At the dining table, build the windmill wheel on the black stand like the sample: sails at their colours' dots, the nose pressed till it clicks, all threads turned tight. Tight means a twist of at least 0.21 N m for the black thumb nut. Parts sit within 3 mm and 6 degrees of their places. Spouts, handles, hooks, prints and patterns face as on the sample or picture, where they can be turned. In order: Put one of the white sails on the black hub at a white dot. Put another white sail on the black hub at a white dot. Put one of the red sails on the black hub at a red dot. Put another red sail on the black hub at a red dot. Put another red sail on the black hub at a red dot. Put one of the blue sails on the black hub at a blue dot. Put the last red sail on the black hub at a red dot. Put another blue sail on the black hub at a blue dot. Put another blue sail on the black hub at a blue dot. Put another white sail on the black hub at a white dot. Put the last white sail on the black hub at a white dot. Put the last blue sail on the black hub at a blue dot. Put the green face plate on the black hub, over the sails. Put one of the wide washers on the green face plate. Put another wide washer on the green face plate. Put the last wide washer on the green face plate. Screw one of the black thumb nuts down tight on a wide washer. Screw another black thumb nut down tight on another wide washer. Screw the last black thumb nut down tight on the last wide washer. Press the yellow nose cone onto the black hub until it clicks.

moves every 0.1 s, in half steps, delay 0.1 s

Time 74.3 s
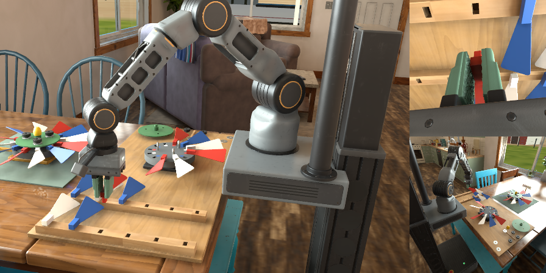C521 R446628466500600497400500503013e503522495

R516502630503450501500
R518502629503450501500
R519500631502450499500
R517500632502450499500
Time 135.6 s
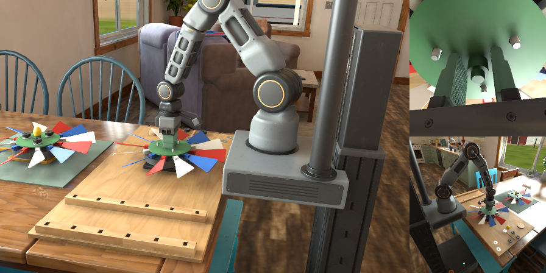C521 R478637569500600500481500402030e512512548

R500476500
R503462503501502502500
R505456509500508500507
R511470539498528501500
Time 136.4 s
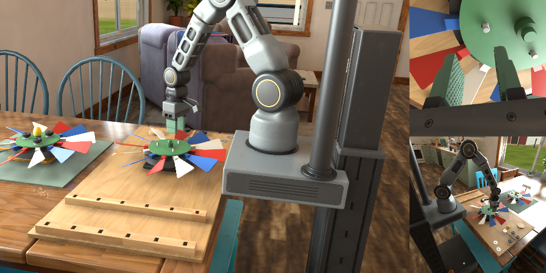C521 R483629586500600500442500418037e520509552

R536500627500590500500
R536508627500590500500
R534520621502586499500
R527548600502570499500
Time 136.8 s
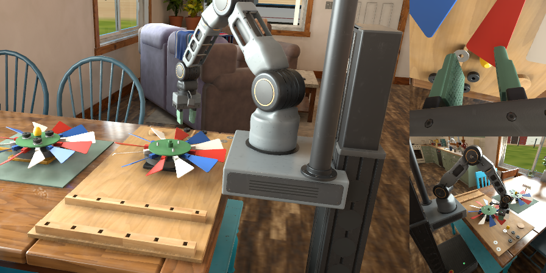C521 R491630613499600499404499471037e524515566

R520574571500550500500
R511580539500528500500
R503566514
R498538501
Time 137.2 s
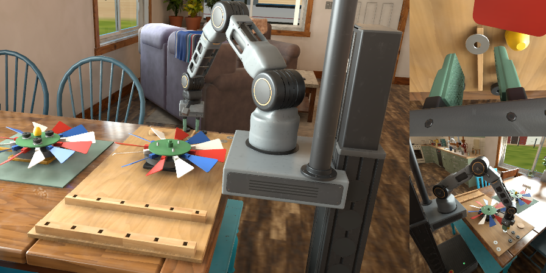C521 R495644626500600499400500503037e523528578

hold
R500502500
R500500500
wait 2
R500510500
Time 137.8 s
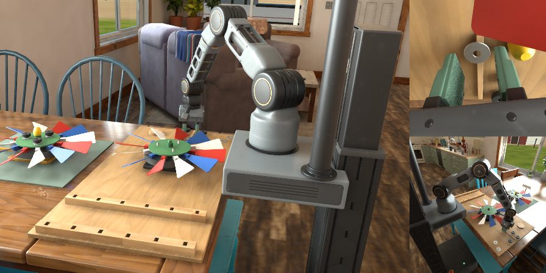C521 R494647626500600500400500502037e522531580

R501520497
R501524497
R501520497502502499494
R502512499
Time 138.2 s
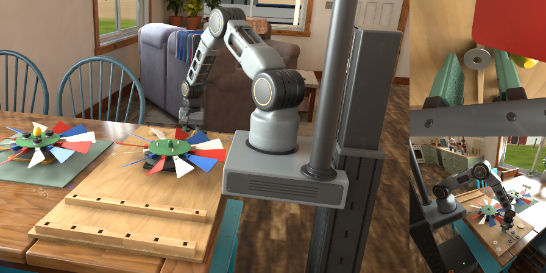C521 R494651626500600500400500502037e521533581

R502504499500500500500
hold
R500500500500500500494
hold
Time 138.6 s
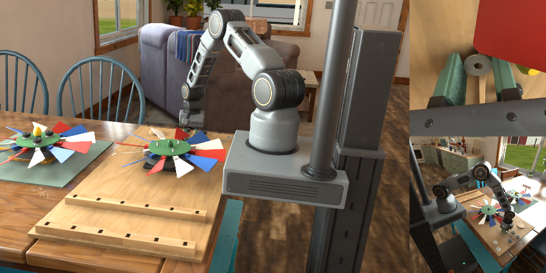C521 R495652626500600500400500503031e521534582

hold
R500492500
R500480500500500500494
R500454500
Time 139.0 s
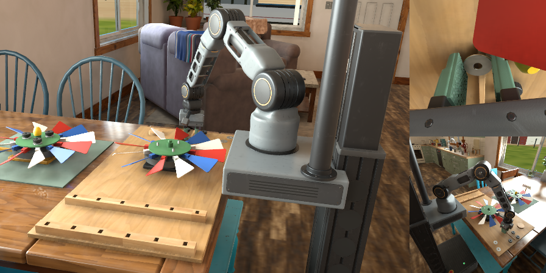C521 R495651626500600500400500503029e521534581

R499430496
R496416480
R492418458
R485442423
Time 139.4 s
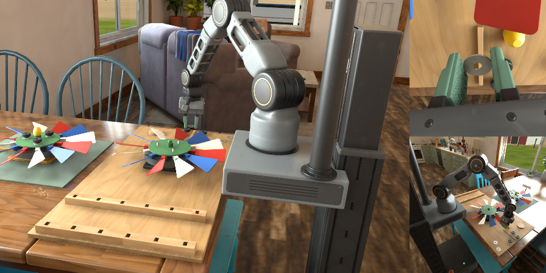C521 R494634621500600501400500503029e524521573

R478470391
R475490375
R476498371
R476500371
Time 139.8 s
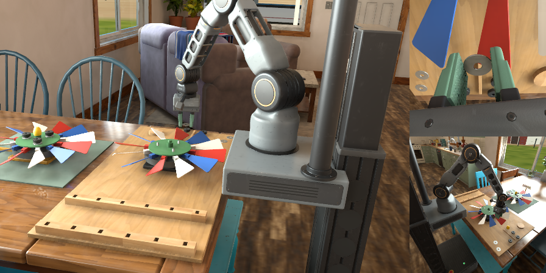C521 R490630600500600501400500503029e523513562

R476502371
R474502372
R474502374
R479502393
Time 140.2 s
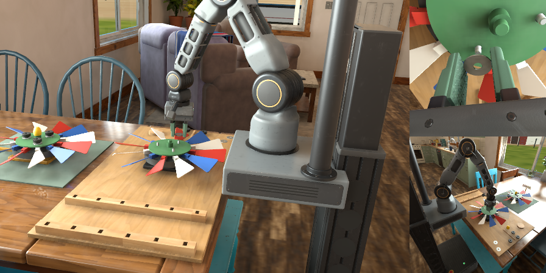C521 R484630573500600501400500503029e520508549

R486504420
R492512456496500501500
R494518483
R497516497
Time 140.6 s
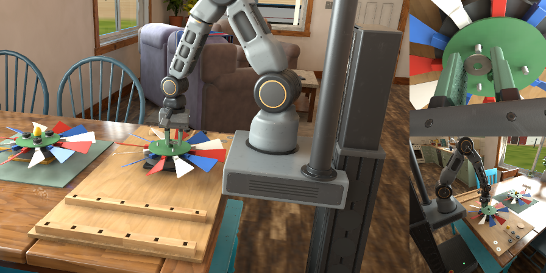C521 R482631559500600500400500503029e518506541

hold
R500500500
hold
hold
R500504500
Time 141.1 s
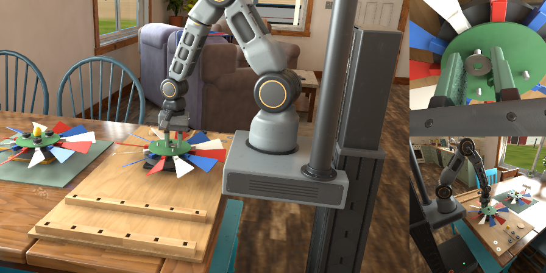C521 R482633559500600500400500503029e517507542

R500510500
R500512500
R499512498
R499512498
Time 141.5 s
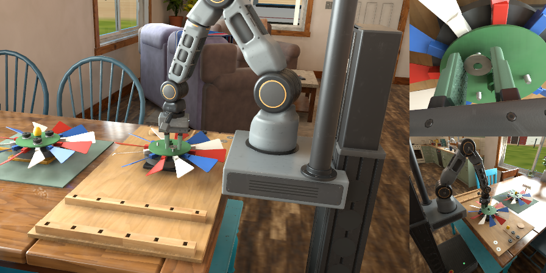C521 R482635559500600500400500503029e515508542

R500512500
R500510500
R500510500
R500510500
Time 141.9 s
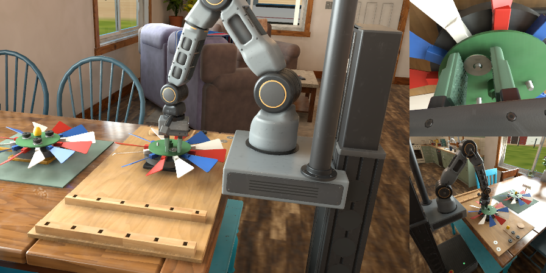C521 R482637558500600500400500503029e513510543

hold
R500500500
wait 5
R500500500500500500510
R500500500500500500506
hold
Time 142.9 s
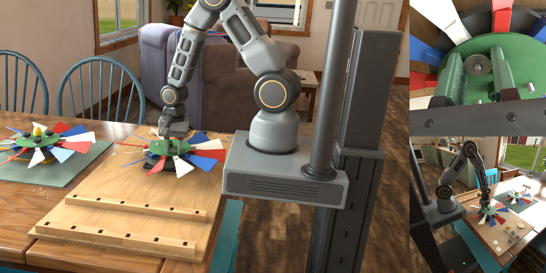C521 R482638558500600500400500503030e513510543

hold
hold
hold
hold
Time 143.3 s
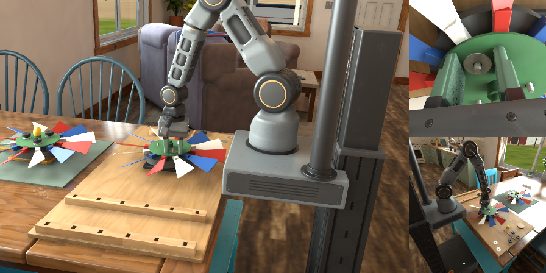C521 R482638558500600500400500503035e513510543

R500490500
R500474500
R501460504
R505454509500500500507
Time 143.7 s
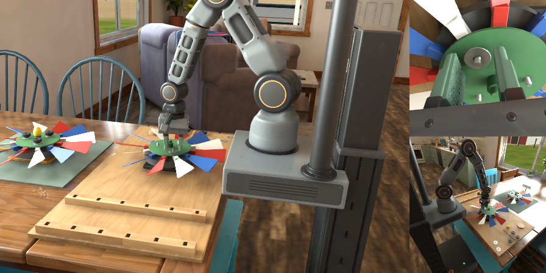C521 R482634558500600500400500503035e515509542

R521466531
R541486560
R559498588
R570500603502500499500
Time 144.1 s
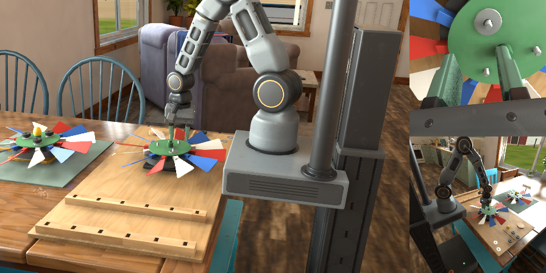C521 R489629570500600500400500503042e524505546

R575500610
R575502610
R575502610
R575500610
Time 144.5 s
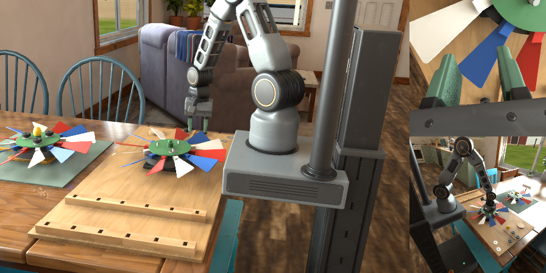C521 R503629590499600500400499503042e529506554

R575504610501500497500
R576510612
R572536609
R567568600
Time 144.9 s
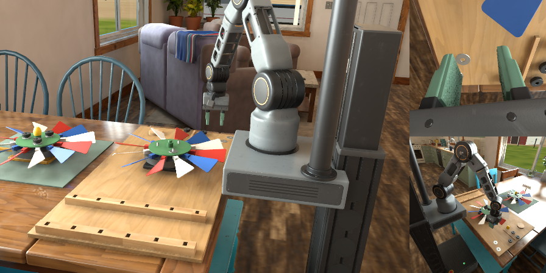C521 R519630613500600500400500503042e537510566

R551588576
R533588548
R514564523
R504534507
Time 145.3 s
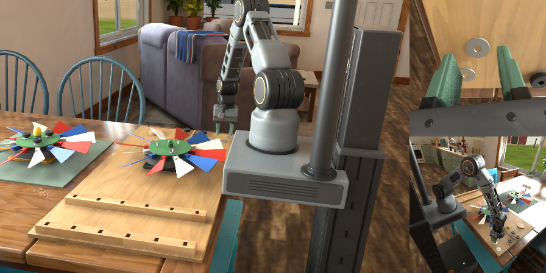C521 R529647626500600499400500503042e540524582

hold
R499502498
hold
hold
R499510498500500500495
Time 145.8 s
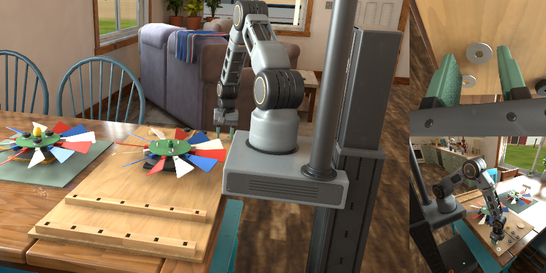C521 R529650627500600500400500503042e540527584

R497520499
R497524499
R498522501
R500514500
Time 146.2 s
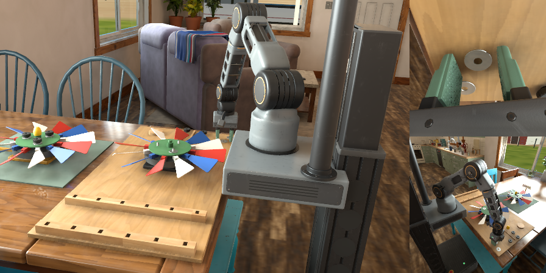C521 R528654626500600500400500503039e539530586

R500508500500498500494
hold
R500508500502500499494
hold
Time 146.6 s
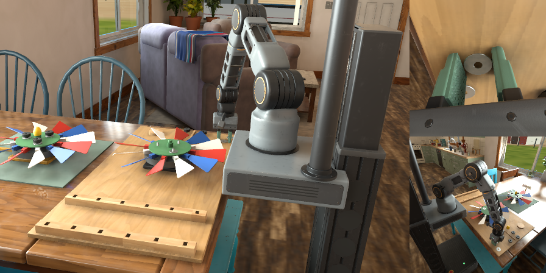C521 R528654626500600499400500502032e539530586

R500508500500500500494
hold
hold
R500500500
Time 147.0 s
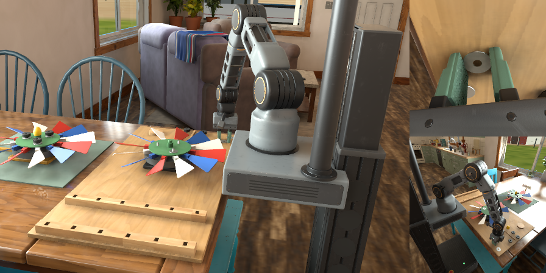C521 R528654626500600499400500502028e539530586

R500488500
R497458497
R489426487500502500500
R468410462500506500500
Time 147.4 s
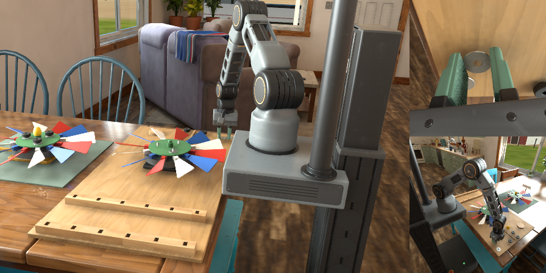C521 R528648626500600500400500502028e539527584

R445408438500508500500
R428430417500510500500
R417456403498514501500
R413480398498514501500
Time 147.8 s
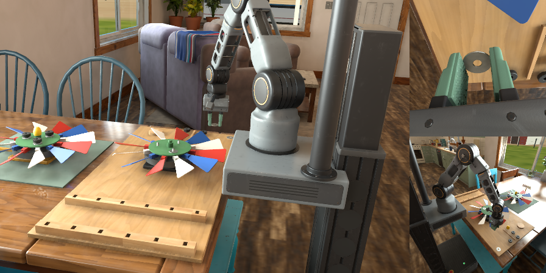C521 R516631612500600501400500509028e536512569

R413494398498514501500
R413504398499514503500
R414508400499514503500
R421510408498512501500
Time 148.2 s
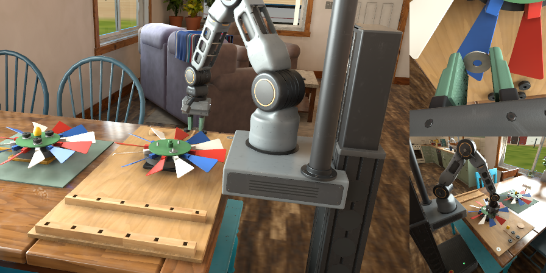C521 R497630591500600501402500520028e528508558

R435514425498510501500
R459512453
R480508477
R494504494500502500500
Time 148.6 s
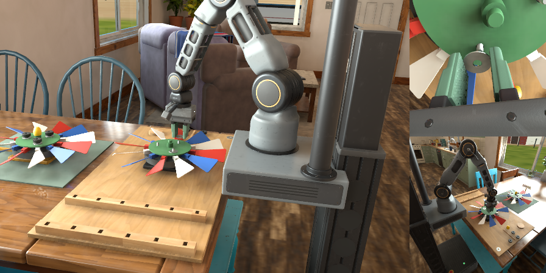C521 R486632578500600500403500525028e520509551

R497502499500502500500
hold
hold
R500502500
R501506502
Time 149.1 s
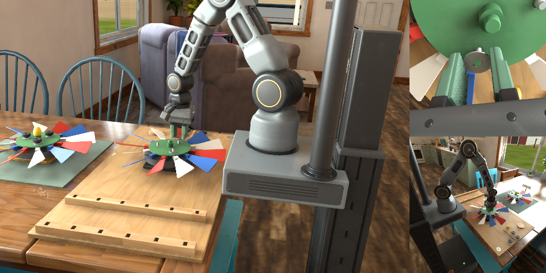C521 R485632577500600500403500526028e519509551

R501510502
R499510503
R499510503
R499512503
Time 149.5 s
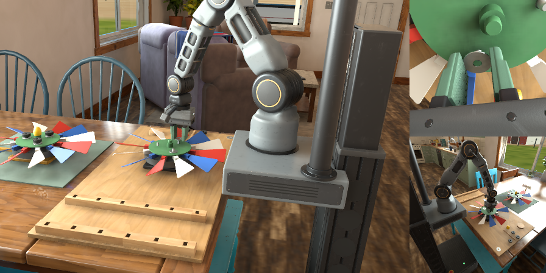C521 R485634577500600500403500526028e518510552

R500512500
R500512500
R500512500
R500510500
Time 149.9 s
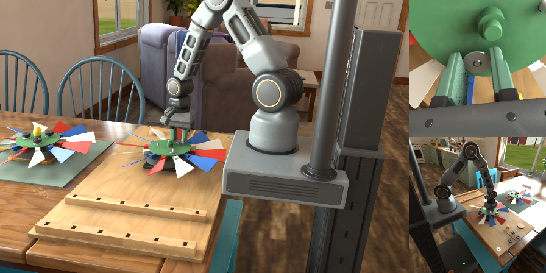C521 R485636578500600500403500526028e517512553

R500508500
hold
R500500500
hold
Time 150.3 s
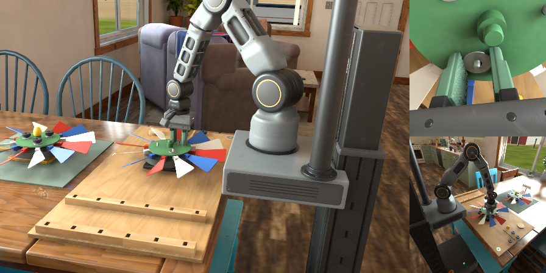C521 R485638578500600500403500526028e516513554

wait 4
R500500500500500500510
R500500500500500500507
hold
hold
hold
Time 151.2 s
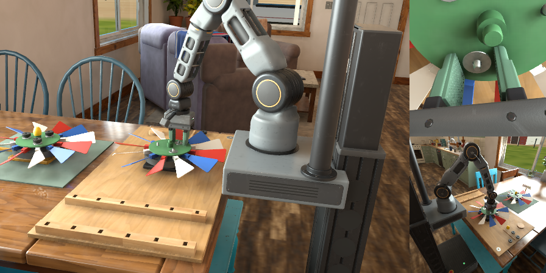C521 R485638578500600500403500526036e516512554

R500490500
R501476502500500500507
R513462513501496502500
R528454533500492500500
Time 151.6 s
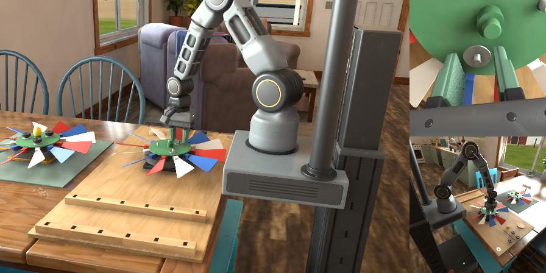C521 R485635578500600500403500526035e517511553

R549464559500488500500
R569484585500484500500
R579496598500482500500
R583500603499480498500
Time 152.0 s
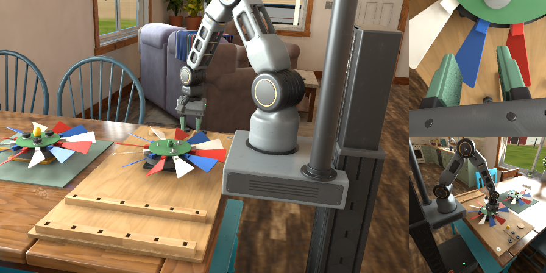C521 R499628595499600500401499514042e529508558

R585502602501478497500
R584502600502478499500
R584504600502480499500
R585508602501480497500
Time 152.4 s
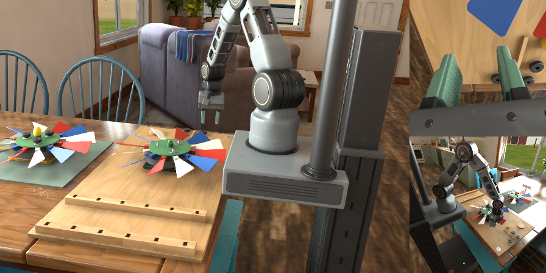C521 R515629613499600500400499500042e535510566

R584532600501478497500
R581564597502480499500
R564584578502484499500
R539588548501490497500
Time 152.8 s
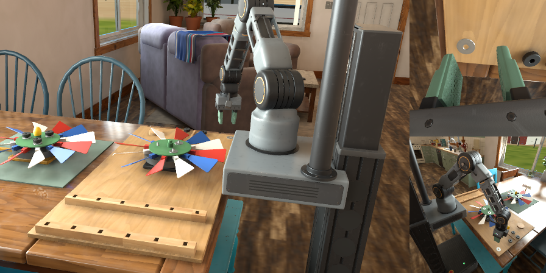C521 R532638634499600500401499486042e543520579

R518570523
R505540509500498500500
R501514502
hold
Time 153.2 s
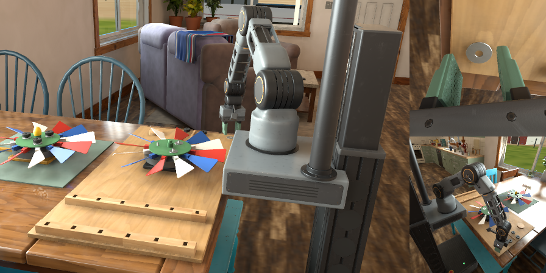C521 R536650638500600499402500482042e545531588

hold
R498502501502500499495
R498510501
R499518498
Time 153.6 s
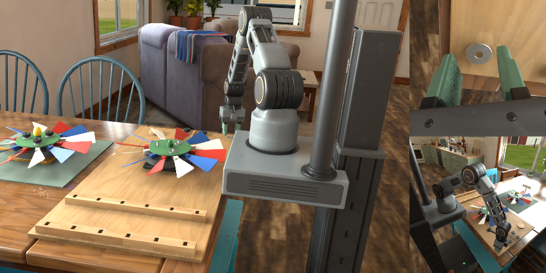C521 R536650638500600500402500482042e545531589

R499522498
R499522498502502499494
hold
R500506500500500500494
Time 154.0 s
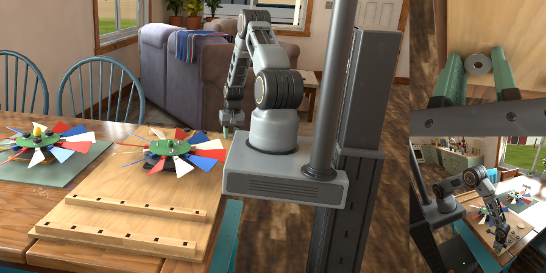C521 R536654638500600501401500483031e544534590

hold
R500506500500500500494
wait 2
R499498498
R499486498
R497456497500498500500
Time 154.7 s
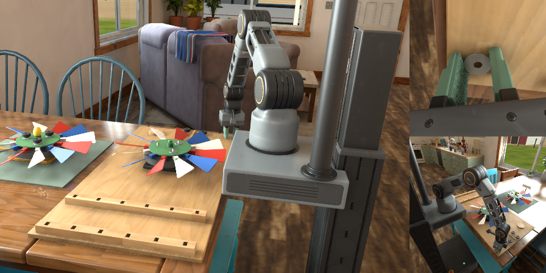C521 R535653638500600501401500483028e544533589

R490428489500496500500
R465410465500490500500
R440408440499482498500
R421430421499474498500
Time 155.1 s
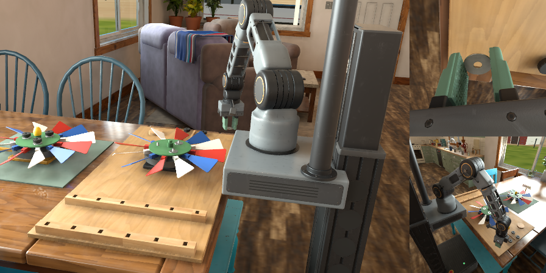C521 R531638633500600501402500478028e542519579

R411456410498470501500
R406480407498470501500
R406494407498470501500
R403502406500470500500
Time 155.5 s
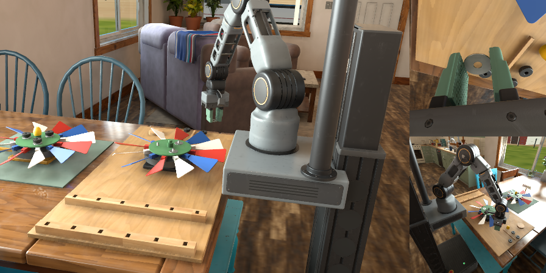C521 R514629617500600501408501460028e535512569

R405502405500470500500
R405500405498470501500
R405502405499470503500
R405504405499470503500
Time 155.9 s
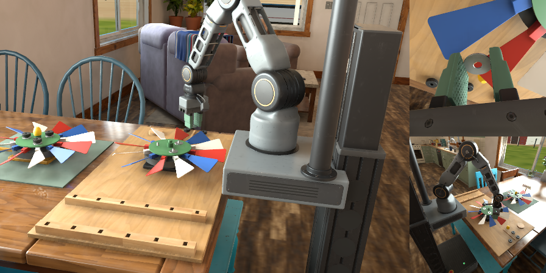C521 R494629597501600501419501441028e525510559

R406504409498470501500
R410508414498472501500
R421512423498476501500
R446512446498484501500
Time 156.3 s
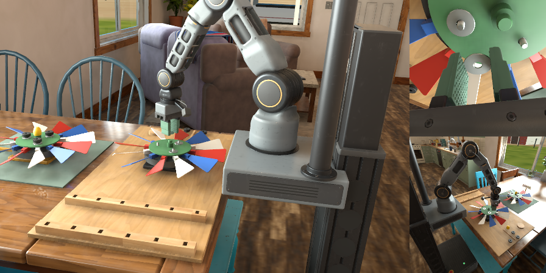C521 R475630578500600501434501425028e516511550

R471510472500490500500
hold
R497504497
hold
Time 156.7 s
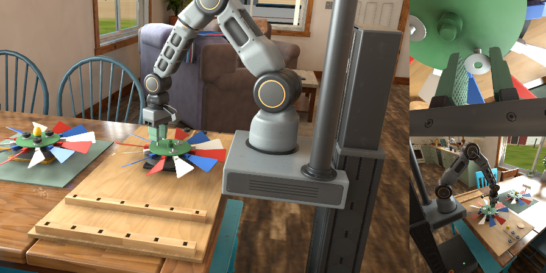C521 R467632571500600501440501420028e511513547

hold
hold
R501502502
R501506502498500501500
R501510502
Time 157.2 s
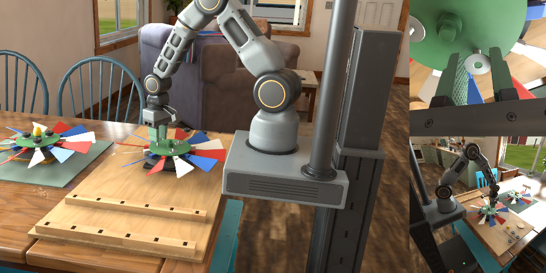C521 R467633571500600501440501420028e511513547

R501512502
R500512500
R500512500
R500512500
